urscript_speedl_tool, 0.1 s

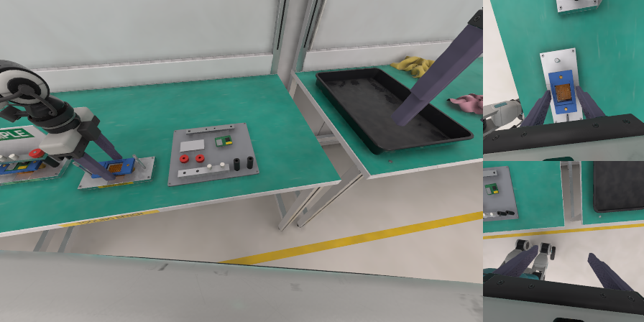R 317 158 198, 0 100 0, 100 0 -6, 128. L -392 406 276, 0 100 0, -16 0 99, 64. Base. Camera 443, 0 81 59, 100 0 0

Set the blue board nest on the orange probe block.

speedl(in_tool([0.000, 0.000, 0.000, 0.00, 0.00, 0.00]), a=5) # right
rq_move(0) # right
speedl(in_tool([-0.003, -0.002, -0.008, 0.00, 0.00, 0.00]), a=5) # left
rq_move(115) # left
set_base([0.000, 0.000, 0.00])
